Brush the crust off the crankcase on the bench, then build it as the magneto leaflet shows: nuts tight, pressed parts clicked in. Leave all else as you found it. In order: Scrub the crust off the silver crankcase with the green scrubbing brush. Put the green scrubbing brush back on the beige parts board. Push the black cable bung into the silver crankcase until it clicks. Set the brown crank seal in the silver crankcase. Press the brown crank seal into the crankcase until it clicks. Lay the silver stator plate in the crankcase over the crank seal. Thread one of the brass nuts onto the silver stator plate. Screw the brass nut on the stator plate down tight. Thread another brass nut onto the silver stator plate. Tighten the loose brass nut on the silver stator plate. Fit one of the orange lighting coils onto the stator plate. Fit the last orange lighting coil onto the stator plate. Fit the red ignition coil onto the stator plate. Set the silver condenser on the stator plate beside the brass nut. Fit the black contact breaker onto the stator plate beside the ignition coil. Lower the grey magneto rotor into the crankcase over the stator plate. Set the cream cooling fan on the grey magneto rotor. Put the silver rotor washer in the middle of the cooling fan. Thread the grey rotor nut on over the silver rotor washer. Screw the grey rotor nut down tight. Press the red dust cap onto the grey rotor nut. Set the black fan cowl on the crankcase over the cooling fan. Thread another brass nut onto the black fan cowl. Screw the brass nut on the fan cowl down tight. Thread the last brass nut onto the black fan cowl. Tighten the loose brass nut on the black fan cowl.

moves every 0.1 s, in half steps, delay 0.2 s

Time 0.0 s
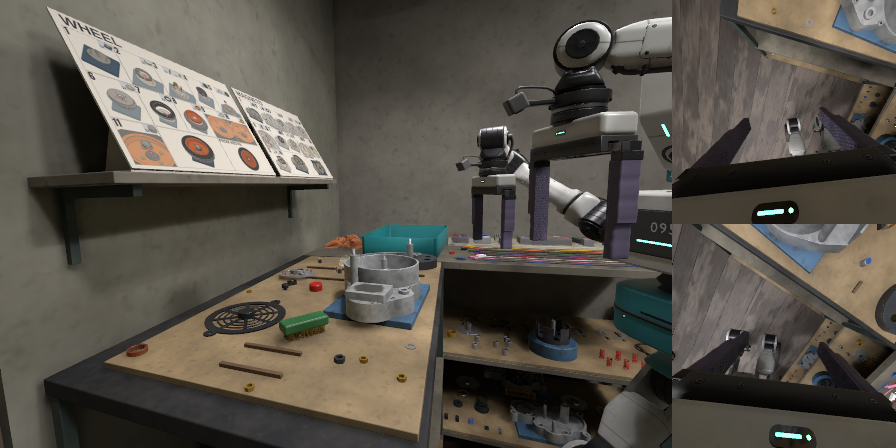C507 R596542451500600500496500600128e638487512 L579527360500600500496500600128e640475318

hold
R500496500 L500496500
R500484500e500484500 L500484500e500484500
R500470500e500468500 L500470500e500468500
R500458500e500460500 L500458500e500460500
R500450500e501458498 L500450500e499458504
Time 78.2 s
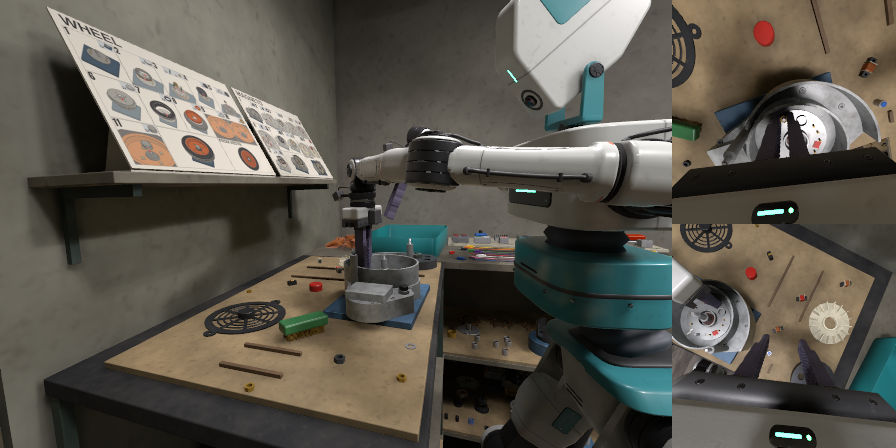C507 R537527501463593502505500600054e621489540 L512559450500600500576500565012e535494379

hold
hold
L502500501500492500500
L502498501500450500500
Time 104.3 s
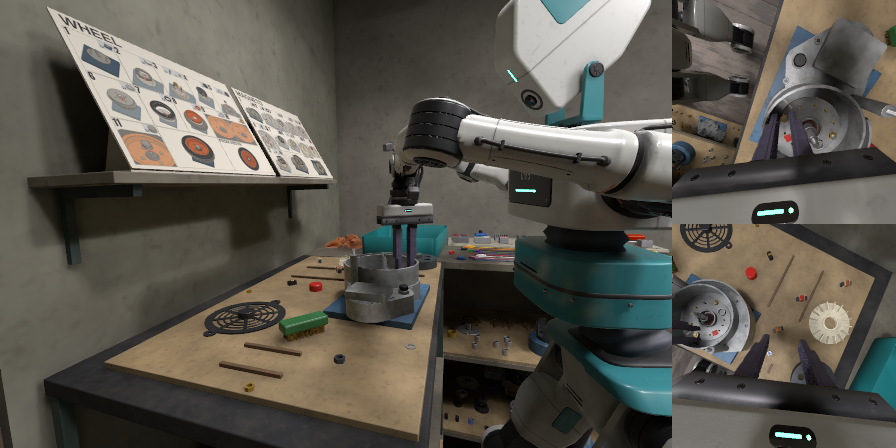C507 R537528501463593502505500600054e621489540 L537558441500600500406500465019e533482366

L500500500500390500500
L500500500500392500500
L500500500500392500500
L500500500500390500500
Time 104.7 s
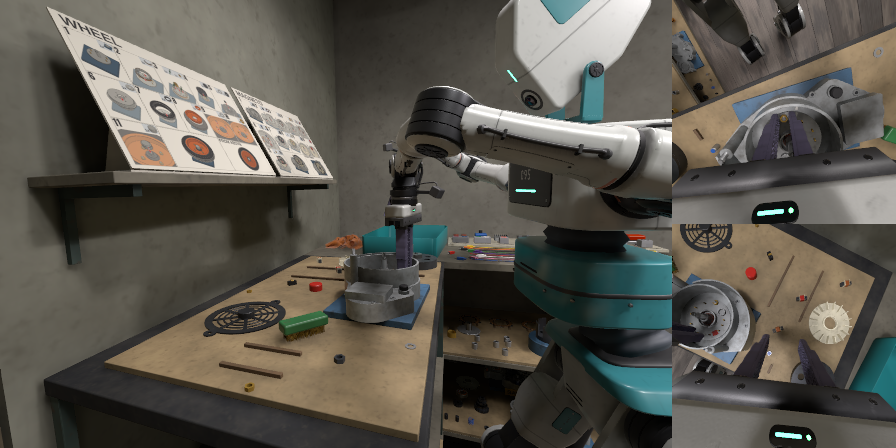C507 R537527501463593502505500600054e621489540 L537558441500600500473500404019e534479367

L500500500500390500500
L500502500500394500500
L500502500500404500500
L500502500500422500481
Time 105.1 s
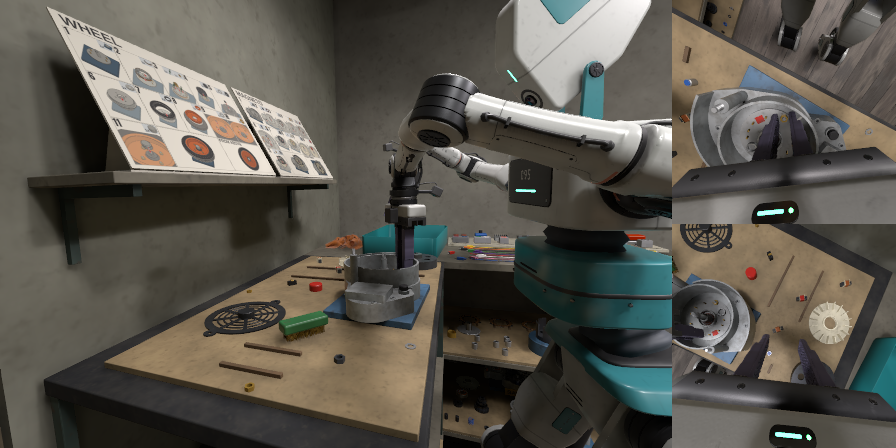C507 R537527501463593502505500600054e621489540 L537558441500600500551500414019e536475368

L500502500500454500500
hold
hold
hold
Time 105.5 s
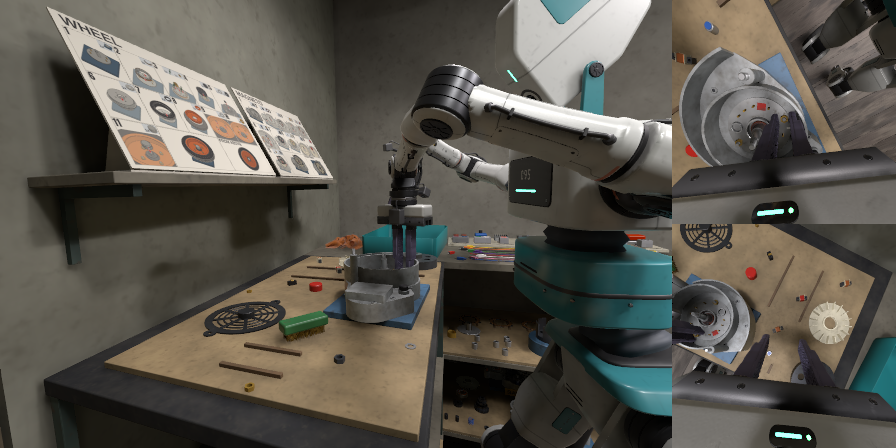C507 R537527501463593502505500600054e621489540 L537558441500600500574500433013e537473368

hold
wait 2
L500500500500546500500
L500500500500592500500
L500500500500608500500
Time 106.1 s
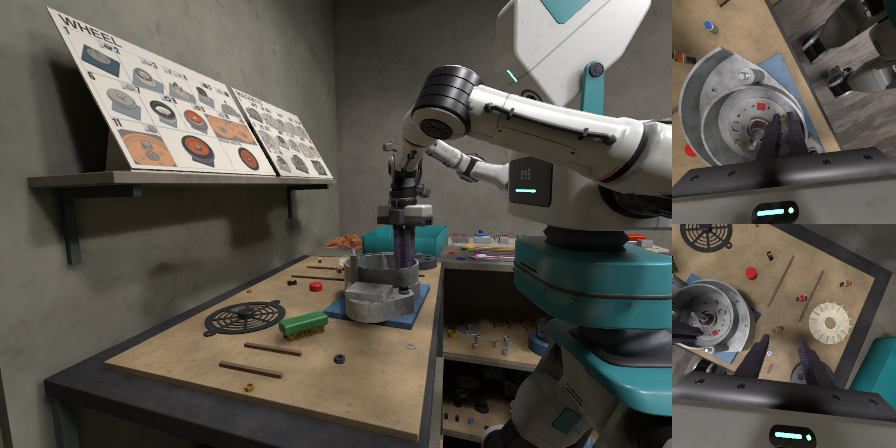C507 R537527501463593502505500600054e621489540 L537558441500600499570499429012e536474368

L500500500500608500500
L500500500500608500500
L500500500500610500500
L500500500501610498500e494514498
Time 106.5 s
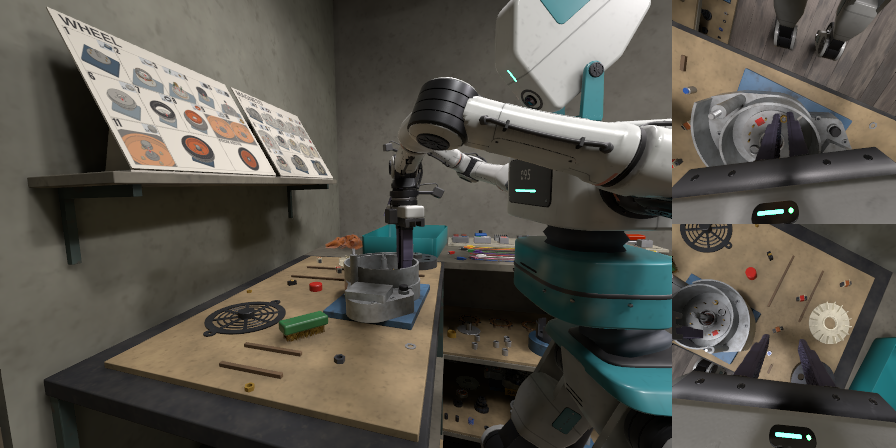C507 R537528501463593502505500600054e621489540 L537558441500600499497499400012e534479367

L500500500501608498500
L500500500500608500500
L500500500500610500500
L500500500500610500500
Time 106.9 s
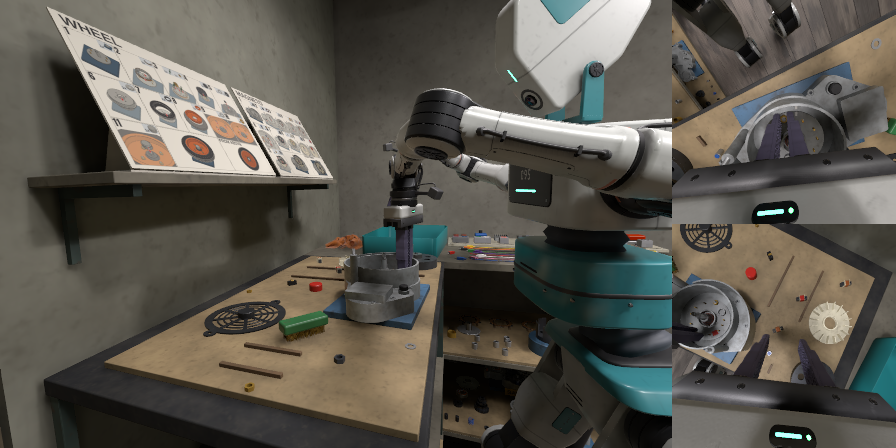C507 R537528501463593502505500600054e621489540 L537558441499600500417499444012e533482367

L500500500500610500500
L500500500500608500500
L500500500500608500500
L500500500500610500500
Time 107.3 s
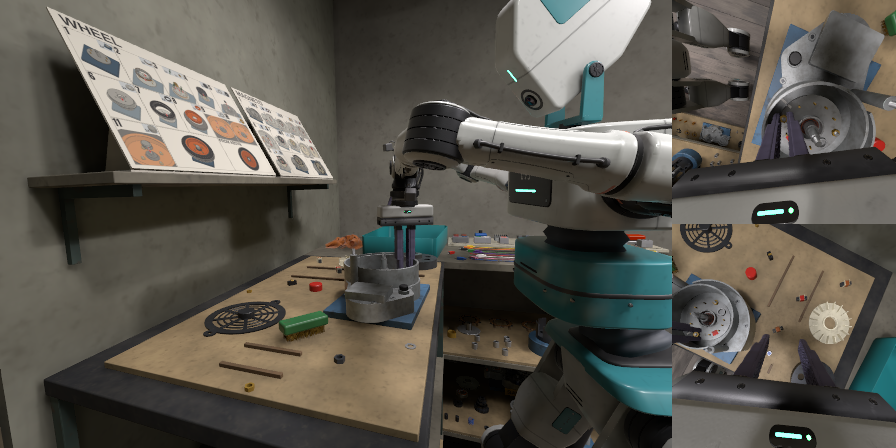C507 R537528501463593502505500600054e621489540 L537559441499600500401499513012e532486366

L500500500500610500500
L500500500500608500500
L500500500500608500500
L500500500498610499500
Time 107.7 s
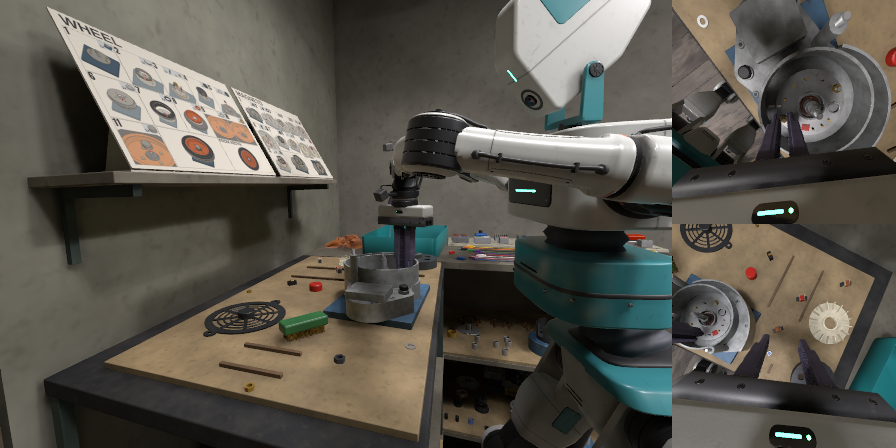C507 R537528501463593502505500600054e621489540 L537559441500600501443499582012e531489366

L500500500498610499500
L500500500500610500500
L500500500500610500500
L500500500500608500500e500502504
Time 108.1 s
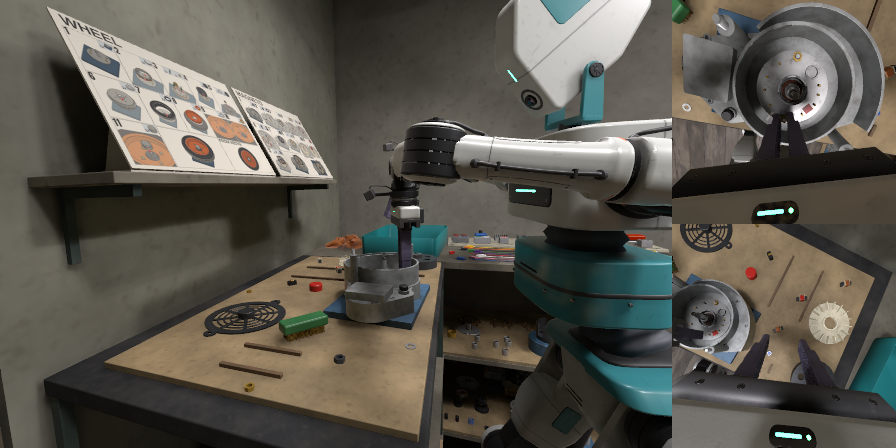C507 R537528501463593502505500600054e621489540 L537559441500600500533500594012e531492366

L499500502500606500500
L499500502500596500500
L499500502500580500510
L499500502500546500507
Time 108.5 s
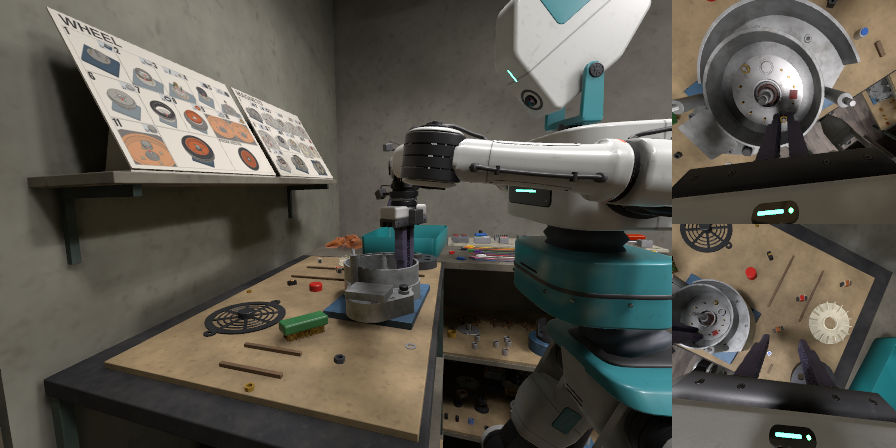C507 R537527501463593502505500600054e621489540 L537559441500600500586500551012e531493366

hold
hold
hold
L500500500500500500500
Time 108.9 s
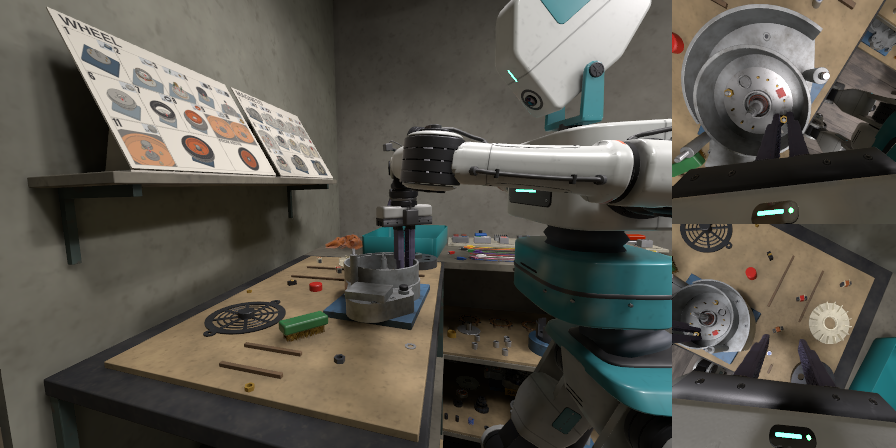C507 R537527501463593502505500600054e621489540 L537559441501600500597500524019e531494366

L501500498500492500500
L501498498500450500500
L500498500500406500500
L500498500500386500500
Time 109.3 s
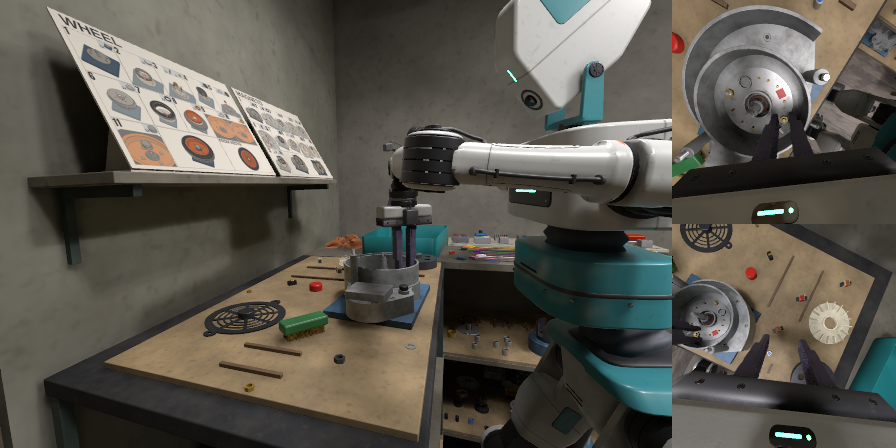C507 R537527501463593502505500600054e621489540 L537558441501600500592500539019e531493366

L500498500500382500500
L500498500500382500500
L500500500500382500500
L500500500500382500500e503484499
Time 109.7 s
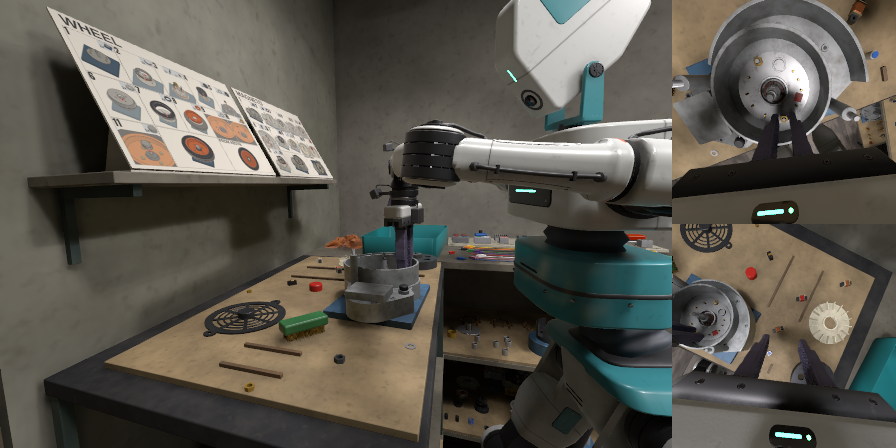C507 R537527501463593502505500600054e621489540 L537558441500600500528500596019e531491366

L500500500500382500500
L500500500500382500500
L500500500500384500500
L500500500502384501500
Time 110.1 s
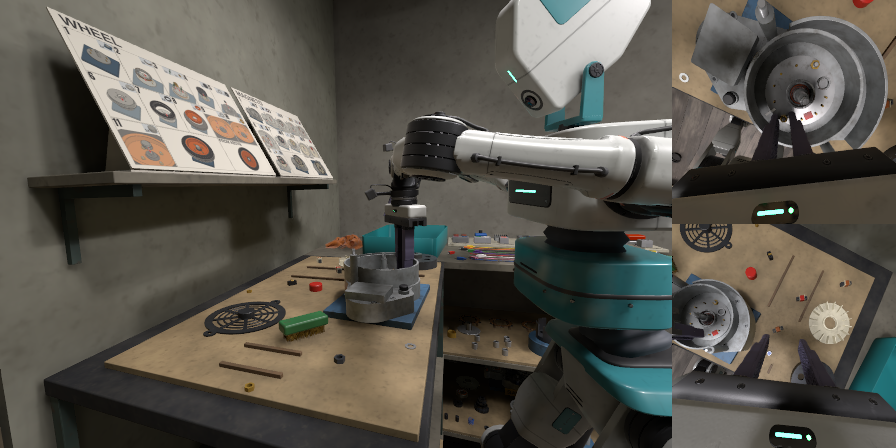C507 R537528501463593502505500600054e621489540 L537558441500600500452500588019e531488366

L500500500502382501500
L500500500500382500500
L500500500500382500500
L500500500500382500500e506478502
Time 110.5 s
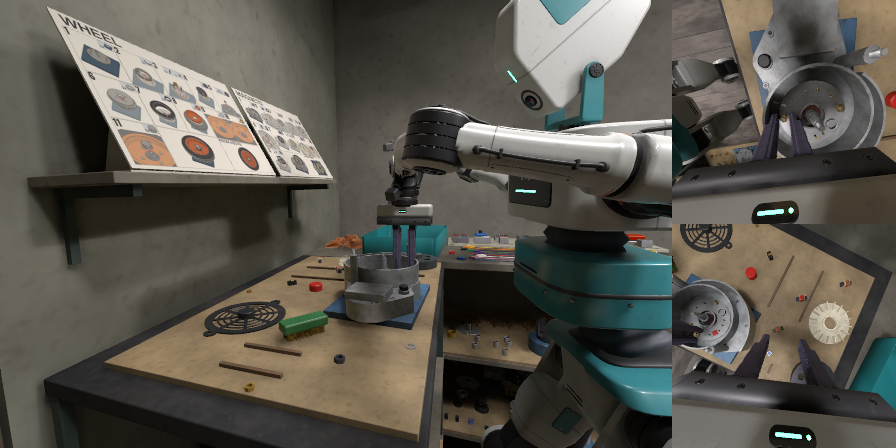C507 R537527501463593502505500600054e621489540 L537558441500600500401499517019e532485366

L500500500500382500500
L500500500500382500500
L500500500500382500500
L500500500500382500500
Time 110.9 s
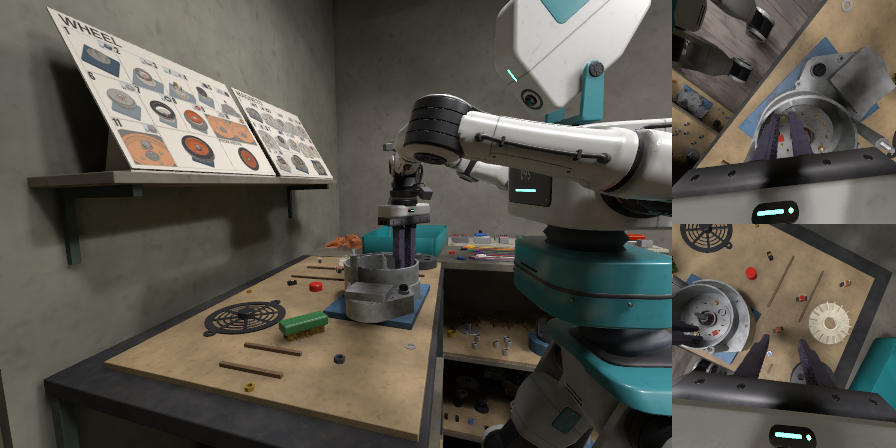C507 R537527501463593502505500600054e621489540 L537558441500600500425500433019e533481367

L500498500500382500500
L500500500500384500500
L500502500500386500500e513472505
L500502500500398500500
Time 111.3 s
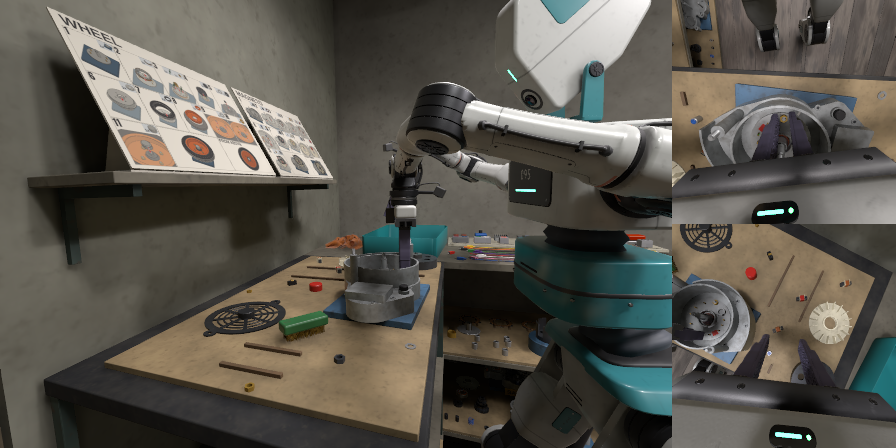C507 R537528501463593502505500600054e621489540 L537558441500600500516500401019e535477367

L500502500500420500481
L500502500500454500500
hold
hold
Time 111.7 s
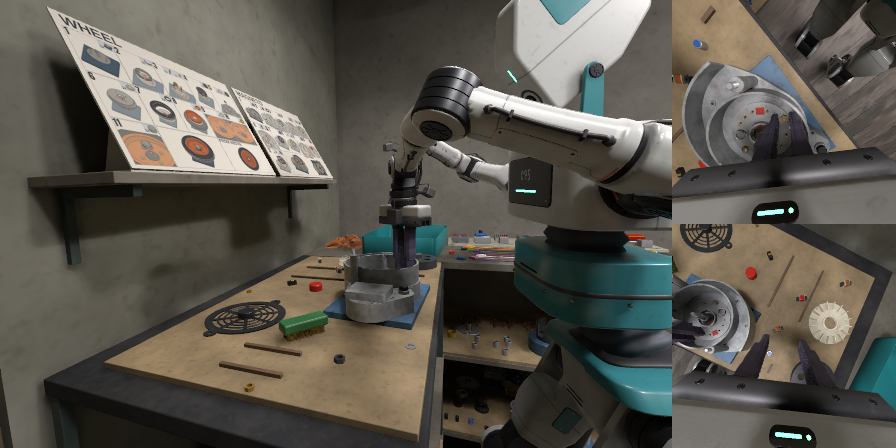C507 R537527501463593502505500600054e621489540 L537559441500600500569499428013e537473368

L500500500500510500500
L500500500500550500500
L500500500500594500500
L500500500500614500500
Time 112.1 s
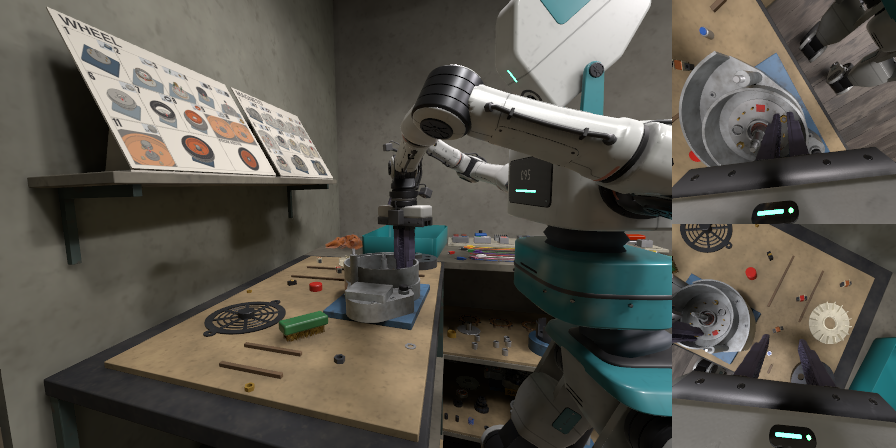C507 R537527501463593502505500600054e621489540 L537559441500600500564500423012e536474368

L500500500500618500500
L500500500500618500500
L500500500500618500500
L500500500500618500500
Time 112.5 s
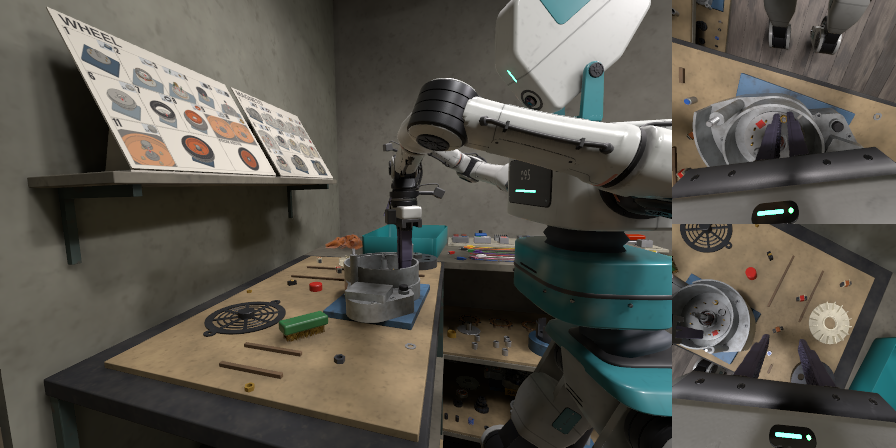C507 R537527501463593502505500600054e621489540 L537559441500600500472499404012e534479367

L500500500500616500500
L500500500500616500500
L500500500500618500500
L500500500500618500500
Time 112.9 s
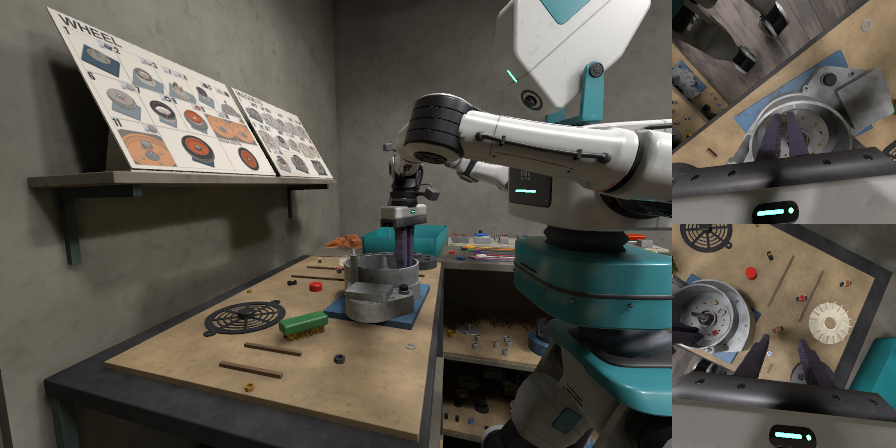C507 R537527501463593502505500600054e621489540 L537559441500600500413500451012e532484366

L500500500500618500500
L500500500500618500500
L500500500500618500500e498508499
L500500500500618500500
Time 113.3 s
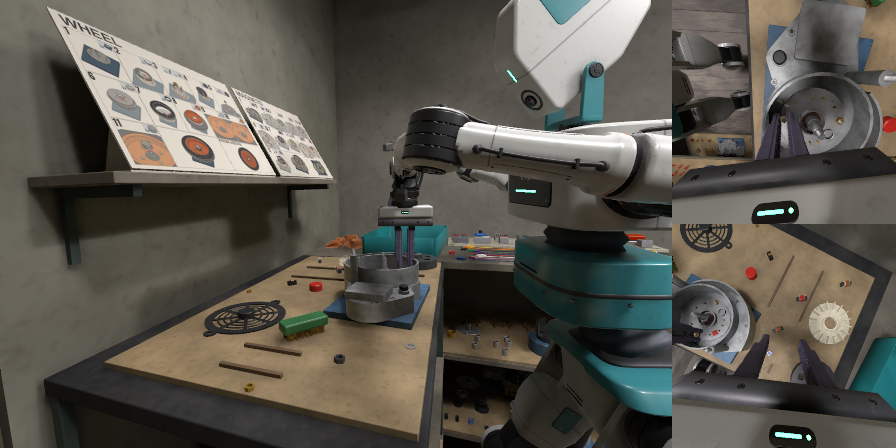C507 R537527501463593502505500600054e621489540 L537559441500600500412499548012e531488366

L500500500500618500500
L500500500500618500500
L500500500500618500500
L500500500500618500500
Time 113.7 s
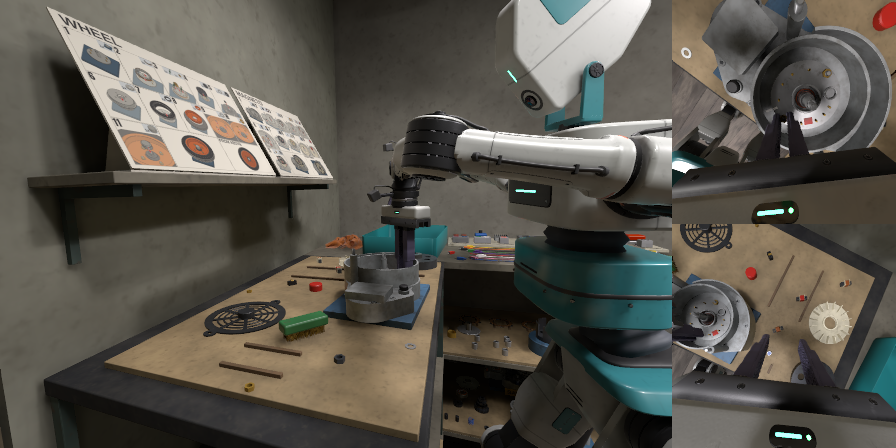C507 R537528501463593502505500600054e621489540 L537559441500600501483499599012e531490366

L500500500500618500500
L499500502500618500500
L499500502500614500500
L499500502500600500500
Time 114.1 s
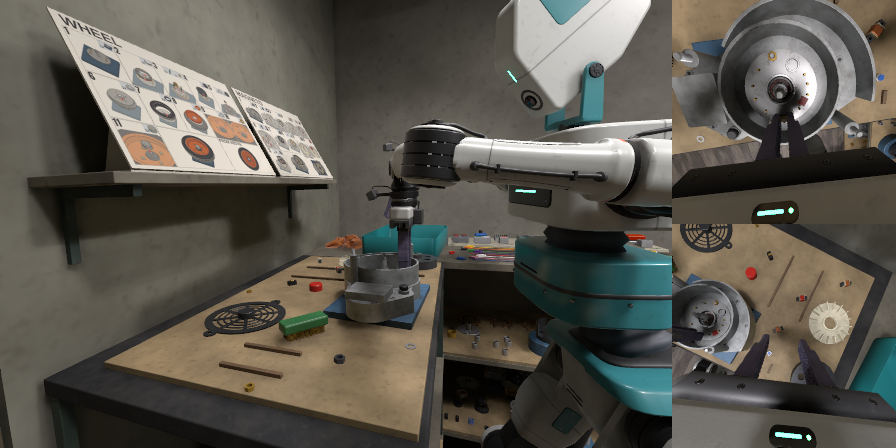C507 R537527501463593502505500600054e621489540 L537559441501600500558499581012e531493366

L499500502500580500510
L499500502500546500507
L499500502500516500500
hold
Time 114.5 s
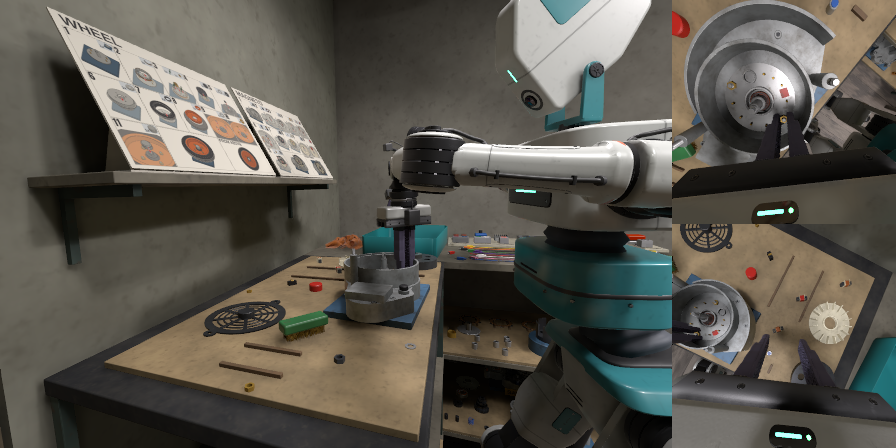C507 R537527501463593502505500600054e621489540 L537559441501600500596499527012e530494366

hold
hold
hold
hold
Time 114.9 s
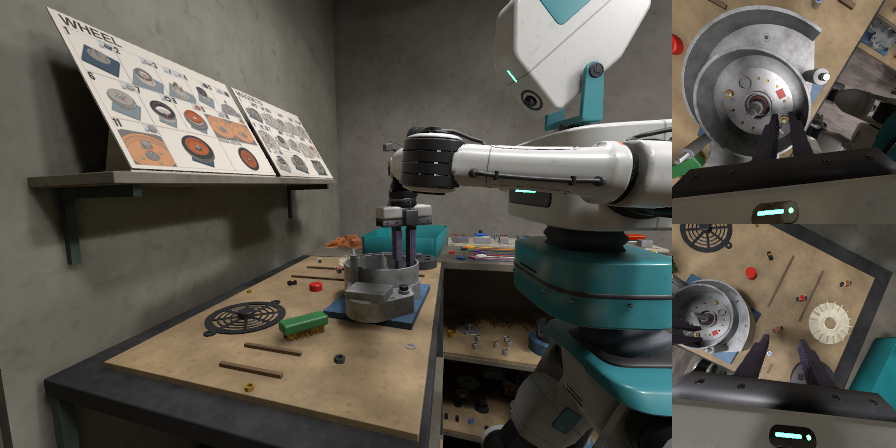C507 R537527501463593502505500600054e621489540 L537559441501600500597499524019e530494366

L500500500500450500500
L500498500500400500500e501482496
L501496498500384500500
L500496500500382500500
L500500500500382500500
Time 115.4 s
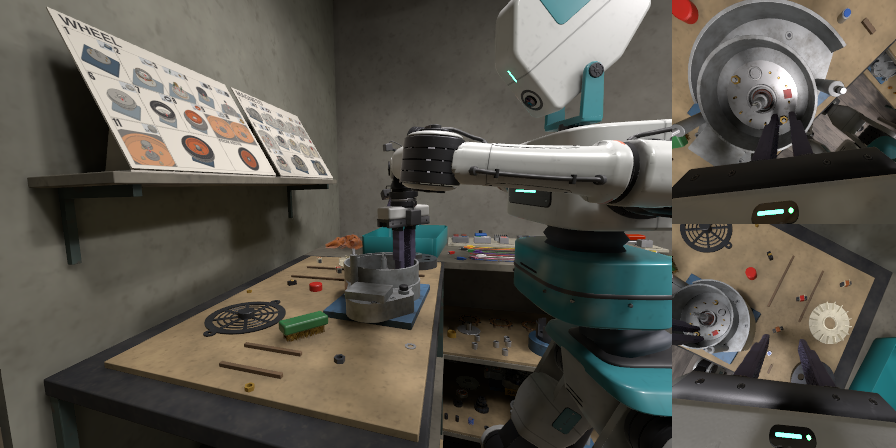C507 R537527501463593502505500600054e621489540 L537558441501600500567499574019e531492366

L500500500500382500500
L500500500500382500500
L500500500500382500500
L500500500500382500500
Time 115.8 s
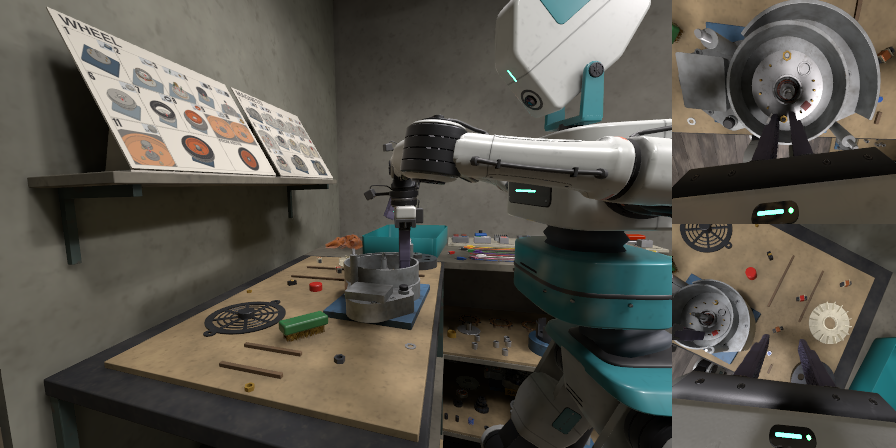C507 R537528501463593502505500600054e621489540 L537558441500600500484500599019e531489366

L500500500500382500500
L500500500500382500500
L500500500500384500500
L500498500502384501500
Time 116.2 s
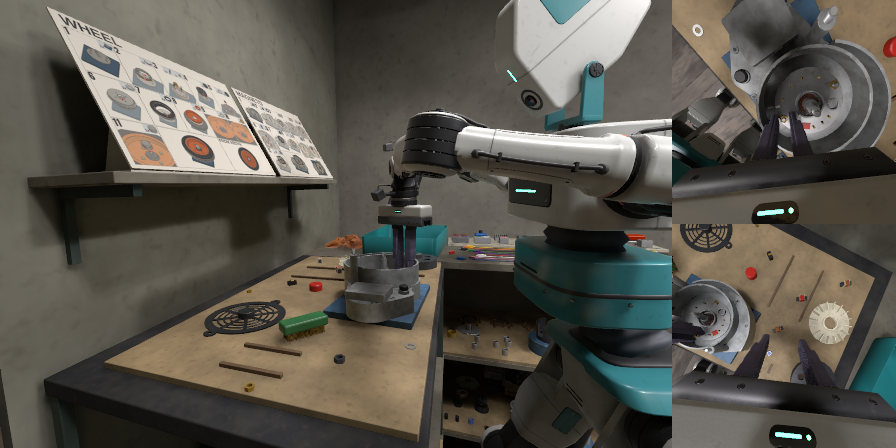C507 R537528501463593502505500600054e621489540 L537558441500600500418500558019e532487366

L500500500502382501500
L500500500500382500500
L500500500500382500500e507478505
L502500501500382500500
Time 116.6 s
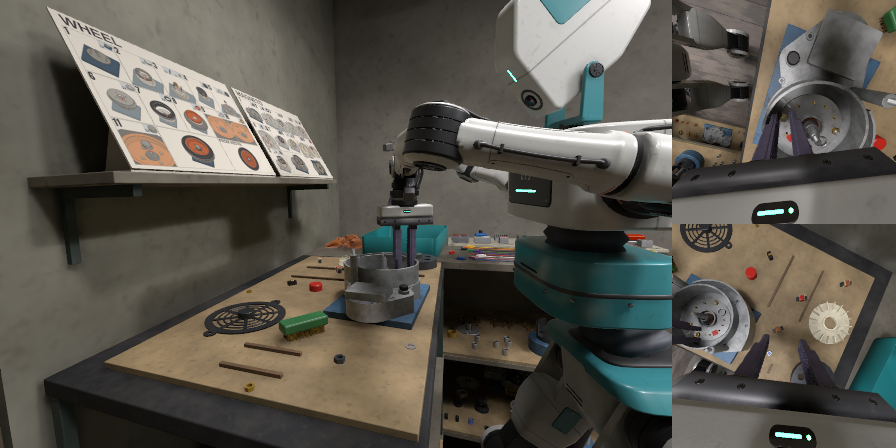C507 R537527501463593502505500600054e621489540 L537558441500600500404500473019e532484366

L500500500500382500500
L500500500500382500500
L500500500500382500500
L500500500500382500500
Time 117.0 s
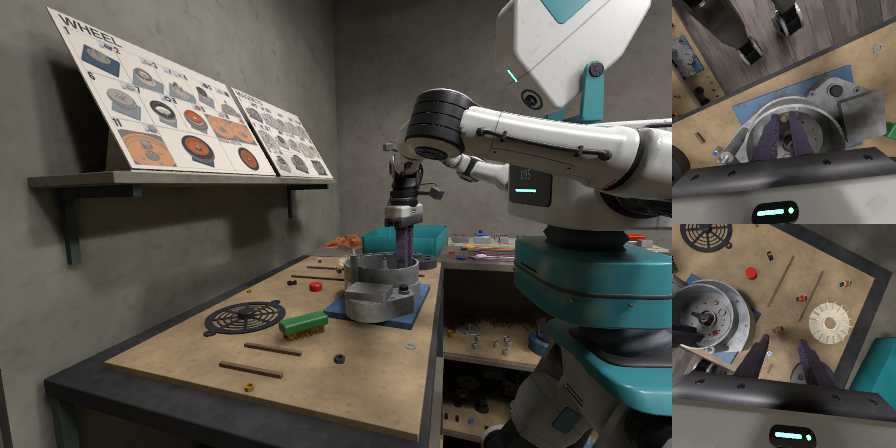C507 R537528501463593502505500600054e621489540 L537558441500600500472500404019e534479367

L500500500500386500500
L500502500500400500500
L500504500500420500481e509480504
L500502500500454500500
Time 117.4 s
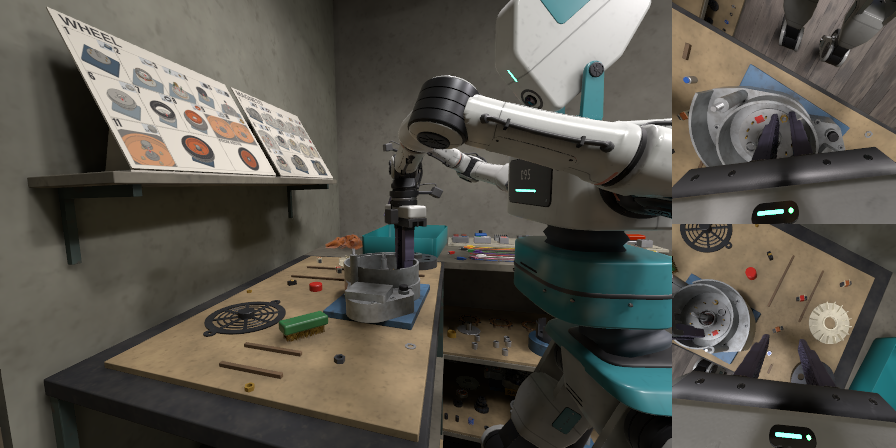C507 R537528501463593502505500600054e621489540 L537559441500600500546500411019e536475368

hold
L500500500500498500500
hold
hold
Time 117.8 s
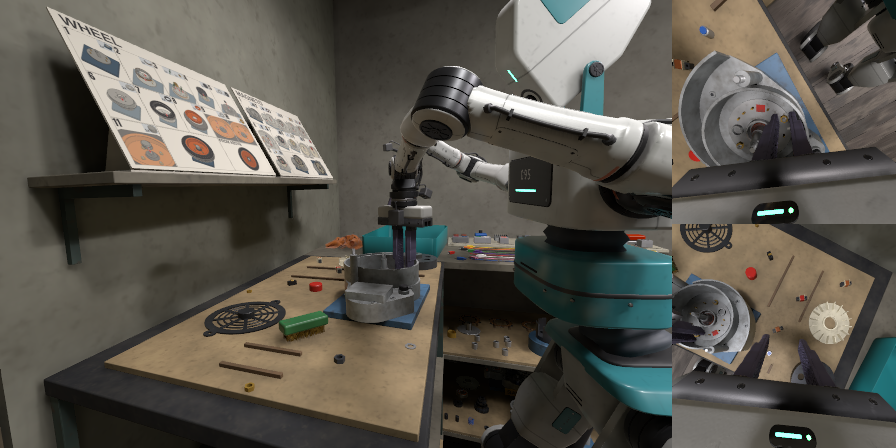C507 R537527501463593502505500600054e621489540 L537559441500600499569500428012e537473368

L500500500500508500500
L500500500500550500500
L500500500500596500500
L500500500500614500500
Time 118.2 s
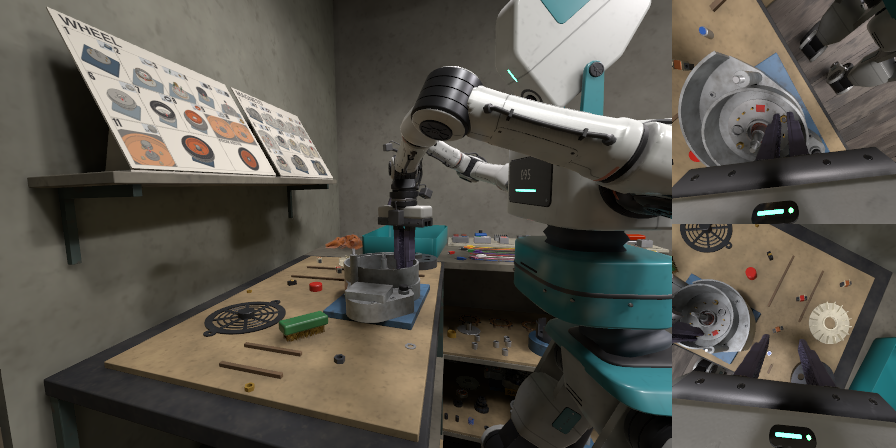C507 R537528501463593502505500600054e621489540 L537559441500600499557500418012e536474368

L500500500500616500500
L500500500500618500500
L500500500500618500500
L500500500500618500500
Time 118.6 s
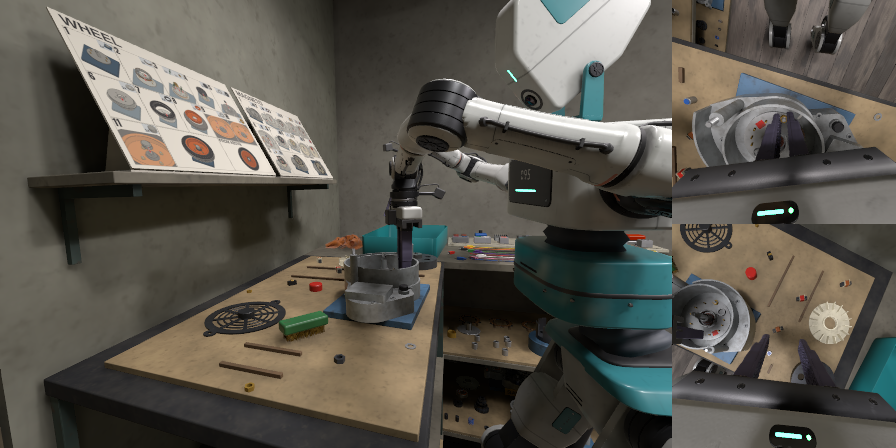C507 R537528501463593502505500600054e621489540 L537559441500600500484500401012e534479367

L500500500500618500500
L500500500500618500500
L500500500500618500500
L500500500500618500500
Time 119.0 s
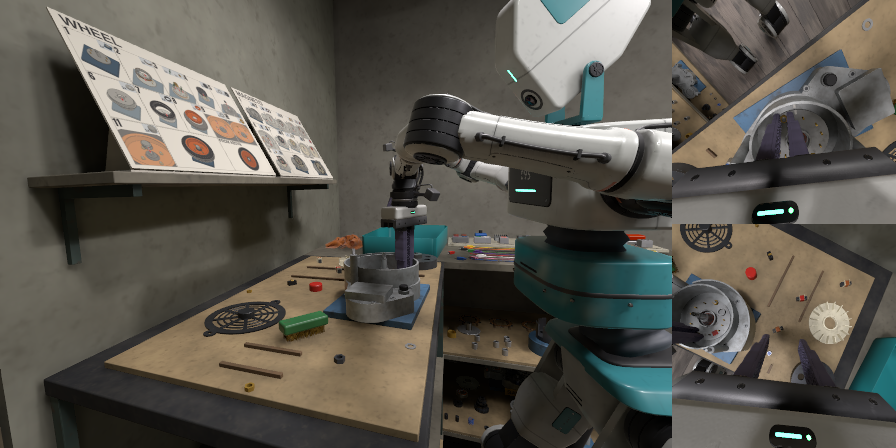C507 R537527501463593502505500600054e621489540 L537559441499600500412500452012e532484366

L500500500500618500500
L500500500500616500500
L500500500500616500500e499510504
L500500500500618500500
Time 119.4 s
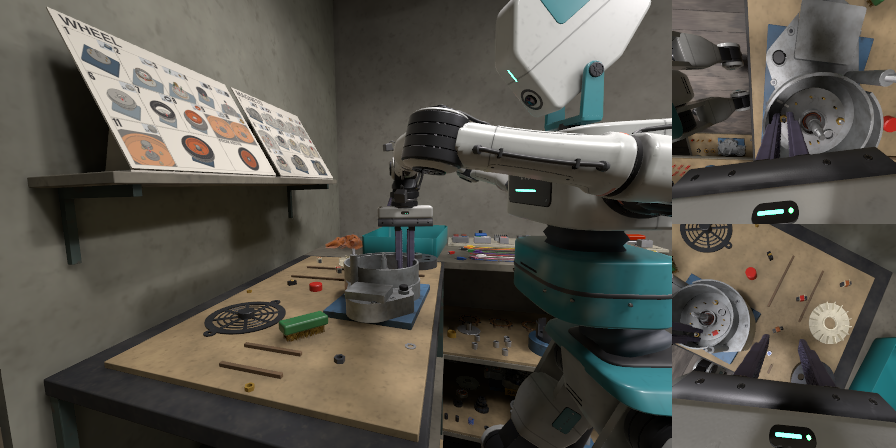C507 R537528501463593502505500600054e621489540 L537559441500600501408500538012e531488366

L500502500500618500500
L500502500500618500500
L500502500500618500500
L500502500499618502500
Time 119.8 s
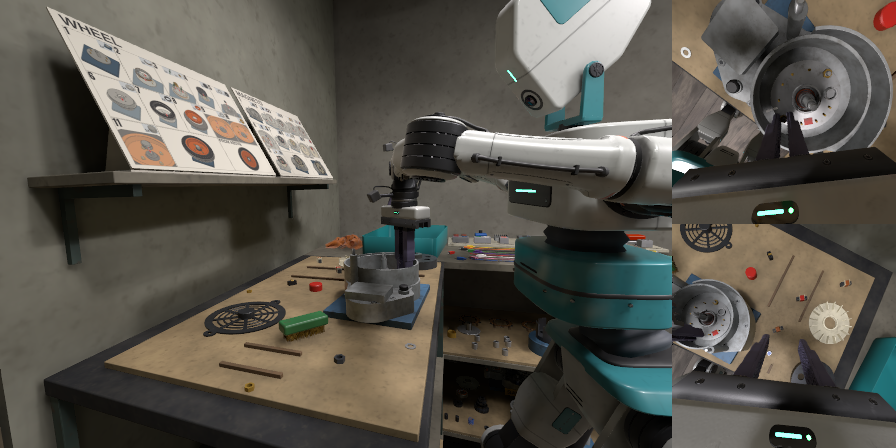C507 R537527501463593502505500600054e621489540 L537559441501600501483500599012e531491366

L500502500499618502500
L500502500500618500500
L499502502500614500500
L499502502500600500500
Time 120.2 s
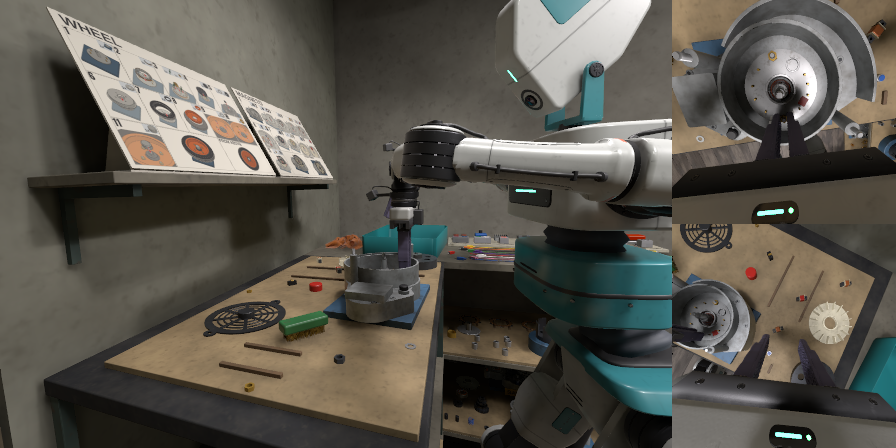C507 R537527501463593502505500600054e621489540 L537559441500600500567500575012e530493366

L499502502500582500510
L499500502500548500507
hold
hold
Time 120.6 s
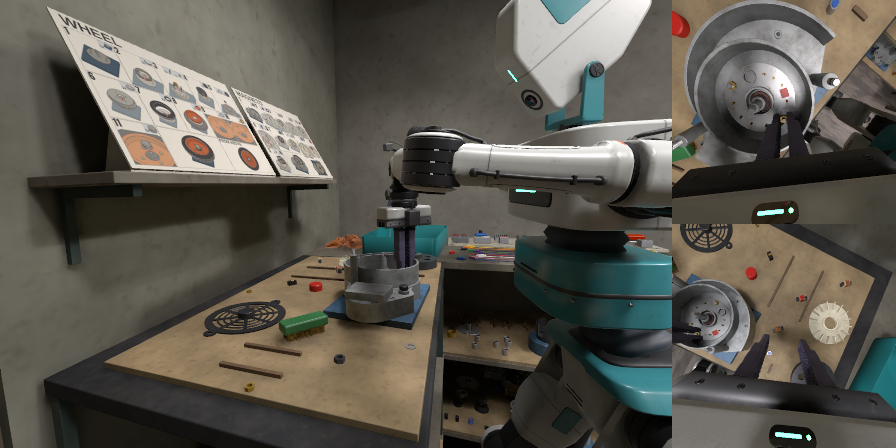C507 R537527501463593502505500600054e621489540 L537559441500600500597500524012e530494366

L500500500500490500500
L501500498500450500500
L501498498500406500500e502482501
L500496500500386500500
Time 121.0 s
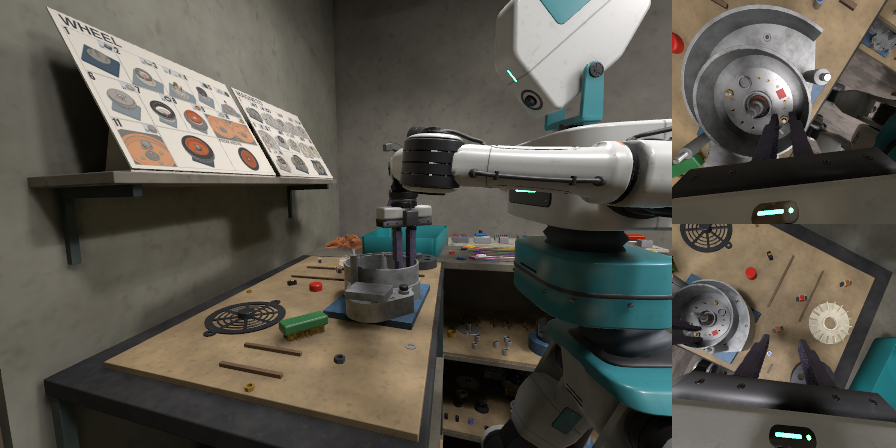C507 R537528501463593502505500600054e621489540 L537559441500600500595500531019e530494366

L499496502500382500500
L500500500500382500500
L500500500500382500500
L500500500500382500500
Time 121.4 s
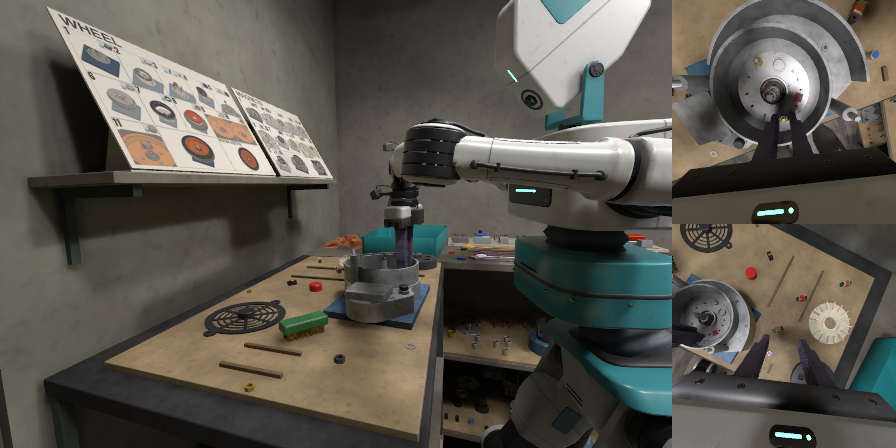C507 R537528501463593502505500600054e621489540 L537559441500600500528500596019e531491366

L500500500500382500500
L500500500500382500500
L500500500502382501500
L500500500502382501500
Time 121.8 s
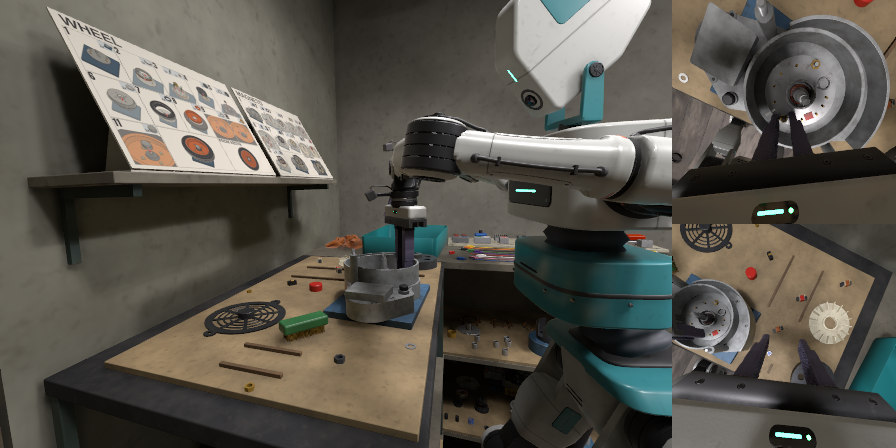C507 R537528501463593502505500600054e621489540 L537559441500600500452500588019e531489366

L500500500500384500500
L500500500500384500500
L500500500502382501500e504480500
L500500500502382501500
